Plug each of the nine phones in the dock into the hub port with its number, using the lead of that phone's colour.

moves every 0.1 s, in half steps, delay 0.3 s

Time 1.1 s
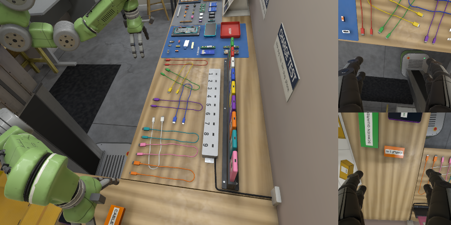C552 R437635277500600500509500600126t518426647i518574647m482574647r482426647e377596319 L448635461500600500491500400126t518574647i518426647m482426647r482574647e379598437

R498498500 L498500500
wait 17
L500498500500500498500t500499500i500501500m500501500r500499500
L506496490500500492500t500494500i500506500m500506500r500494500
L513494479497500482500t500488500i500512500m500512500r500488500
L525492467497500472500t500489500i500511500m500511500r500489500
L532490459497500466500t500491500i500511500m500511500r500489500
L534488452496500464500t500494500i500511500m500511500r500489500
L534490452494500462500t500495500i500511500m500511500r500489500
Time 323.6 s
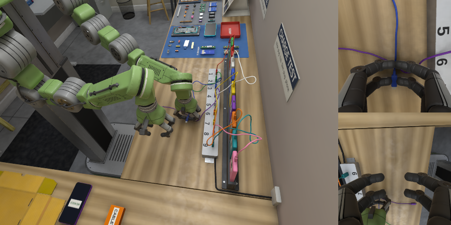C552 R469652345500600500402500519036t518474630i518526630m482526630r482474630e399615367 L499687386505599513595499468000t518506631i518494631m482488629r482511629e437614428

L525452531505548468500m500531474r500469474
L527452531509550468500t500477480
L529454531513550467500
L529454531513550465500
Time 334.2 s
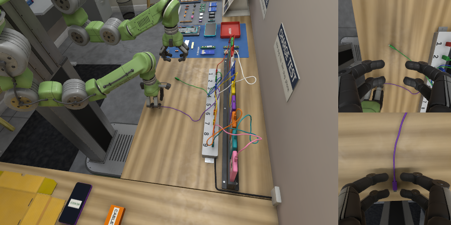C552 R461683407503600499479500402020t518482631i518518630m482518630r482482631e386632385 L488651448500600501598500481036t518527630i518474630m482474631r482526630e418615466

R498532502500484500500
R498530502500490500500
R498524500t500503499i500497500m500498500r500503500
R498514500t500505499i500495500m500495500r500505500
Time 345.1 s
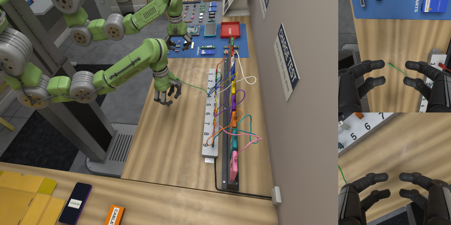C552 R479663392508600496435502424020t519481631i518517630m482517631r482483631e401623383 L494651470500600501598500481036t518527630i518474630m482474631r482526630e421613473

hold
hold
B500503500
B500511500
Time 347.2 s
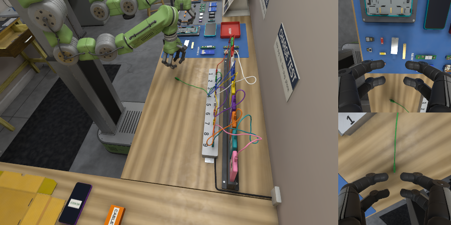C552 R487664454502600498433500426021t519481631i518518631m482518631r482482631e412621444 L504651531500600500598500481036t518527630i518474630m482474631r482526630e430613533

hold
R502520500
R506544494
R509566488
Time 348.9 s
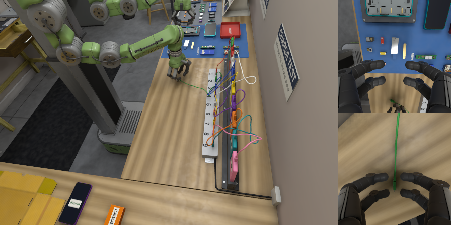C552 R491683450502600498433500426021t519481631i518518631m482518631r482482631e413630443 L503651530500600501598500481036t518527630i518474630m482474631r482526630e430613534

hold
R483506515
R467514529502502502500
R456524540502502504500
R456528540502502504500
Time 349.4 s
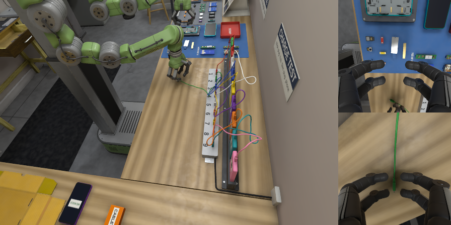C552 R491683450502600498433500426021t519481631i518518631m482518631r482482631e413630443 L503651530500600501598500481036t518527630i518474630m482474631r482526630e430613533

R469530527502502502500
R488528511t500503500i500497500m500497500r500503500
R496520502t500505500i500495500m500495500r500505500
R500508500t500505500i500495500m500495500r500505500
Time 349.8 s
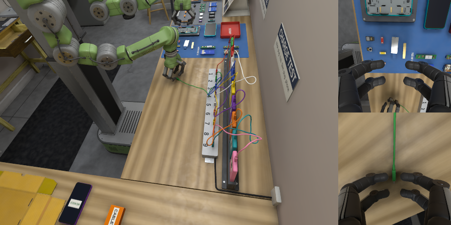C552 R484687456500600499432500427021t519481631i518518631m482518631r482482631e407634444 L503651530500600501598500481036t518527630i518474630m482474631r482526630e430613533

Rt500504500i500495500m500495500r500505500
Ri500495500m500495500r500505500
Rt500503500i500495500m500495500r500505500
R496504498t500503500i500495500m500495500r500505500
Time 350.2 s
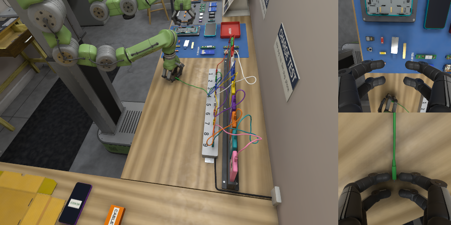C552 R482691459500600500431500427012t519486630i518514630m482514630r482486630e406635445 L504651530500600501598500481036t518527630i518474630m482474631r482526630e430613533

Rt500499500i500500501m500495500r500505500
Ri500501500m500495500r500505500
Rt500508495i500487492m500489493r500511493
Rt500517488i500476482m500479482r500521482
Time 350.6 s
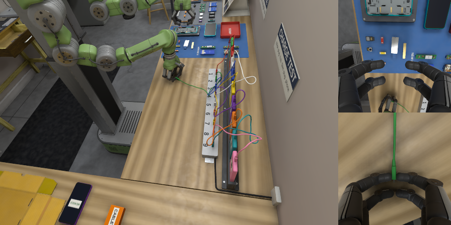C552 R482691459500600500431500427005t519489630i518510630m482509630r482491630e406636445 L503651530500600501598500481036t518527630i518474630m482474631r482526630e430613533

Rt500522483i500470473m500471472r500529472
Rm500472473
Rt499522484i500469473m500472474r500528474
hold
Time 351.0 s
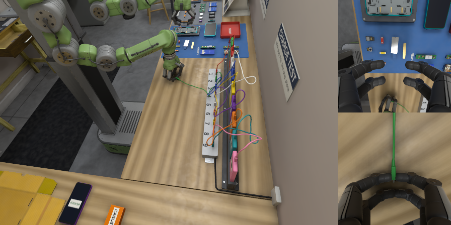C552 R482692459500600500431500427003t519490629i518508629m482506629r482494629e406636445 L503651530500600501598500481036t518527630i518474630m482474631r482526630e430613533

hold
hold
hold
R496480498500502500500 L491500486500508492500t500496500i500502500m500503500r500497500
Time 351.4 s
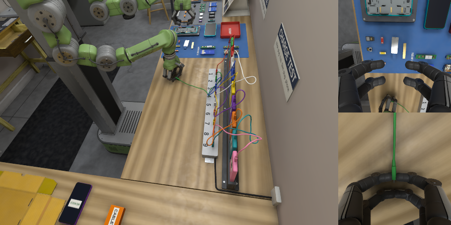C552 R482692459500600500431500427002t519490630i518509630m482505628r482495629e406636445 L503651530500600501598500481036t518527630i518474630m482474631r482526630e430613533

R498454498500508502500 L487502473499518482500t500494500i500505500m500505500r500495500
R514428497500518502500t500521482i500468470 L482502457501528474500
R528418497500530506500 L480504449503534468500t500501500i500501500m500501500r500499500
R548420494498544508500 L485506443504542464500t500496498i500509496m500509496r500491496
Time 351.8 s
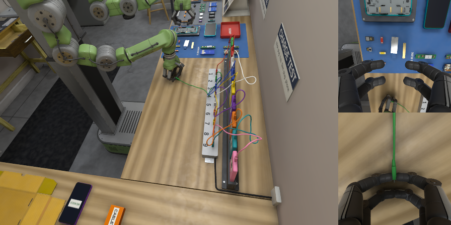C552 R481691459500600500431500428002t518491630i518509630m482505628r482495629e406635445 L503652529502600501598498479035t518526631i518474630m482475631r482525630e429614533

R566430493499556512500 L491506440506548464500t500501500i500502500m500501500r500499500
R580442491497568516500 L499506438510550464500t500497499i500506498m500506498r500494498
R586452490497574518500 L501508440512548461500t500500501i500497502m500497502r500503502
R582464490495566516500 L501508442514544463500
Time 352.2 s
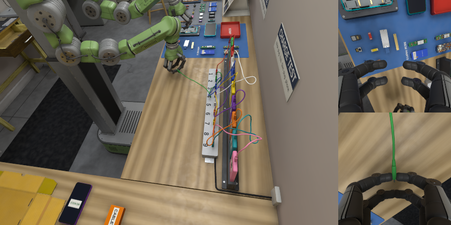C552 R487675458496600500417497444002t519491630i518509630m482505628r482495629e415627446 L501652519524597500587478455026t518522630i518479629m482480630r482520630e417625531

R574474491495558514500e600422498 L500506444517542465500i500497502e474518501
R560482493495548512500 L494506444518542463500
R544486496496536508500 L488506444520542459500
R526492497498522504500 L480506443530548457500
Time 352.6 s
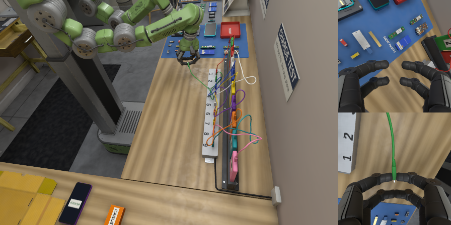C552 R504665457483599502402483490002t519491630i518509630m482505628r482495629e438612446 L502654506548587496558464427023t518520630i518481630m482481630r482519630e407635531

L474508443540554456500
R500498498 L465508437552554456500
L459508430560552453500
L458506416568546453500
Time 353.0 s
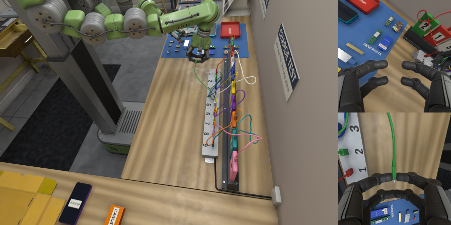C552 R514662456475597504405475518002t519491630i518509630m482505628r482495629e452598446 L501655494569572491521469407024t518520631i518480631m482480631r482520630e396640534

L462504404572536457500
L469502393572524463500
L479500389571516469500
L489498390567510473500
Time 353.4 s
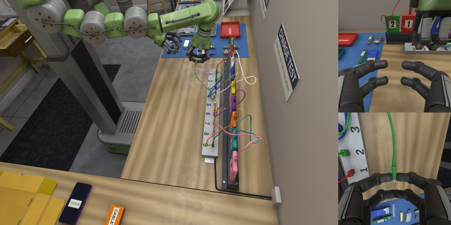C552 R514662456476597504405476518002t519491630i518509630m482505628r482495629e453598446 L495656481583554489484505401024t518520631i518480631m482480631r482520630e389643539

L495498394563504477500
L498496412561504483500
L499494436560506489500
L500498464558508497500
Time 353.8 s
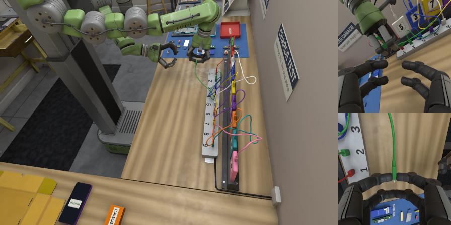C552 R515663456476597504405476518002t519491630i518509631m482505628r482495629e453598446 L490656456594533500477564426024t518520631i518480631m482480631r482520630e397643525

L499500488554512502500
L498500500548512504500
L498500504544512504500
L498498502538510504500
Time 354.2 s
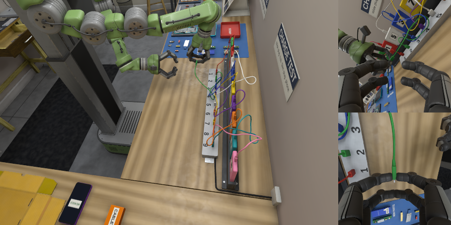C552 R515663456476597505405476518002t519491630i518509631m482505628r482495629e452598446 L491655442597523509482591463024t518520631i518480631m482480631r482520630e403639508

L498498502530508503500
L498498500518504501500
L498500500508502500500
hold
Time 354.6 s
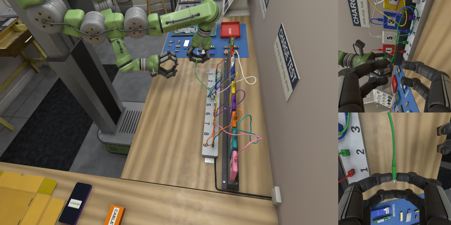C552 R515662456476597505405476518002t519491630i518509631m482505628r482495629e452598446 L491655442597523509477597496024t518520631i518480631m482480631r482520630e403638508

hold
L498498502
hold
hold
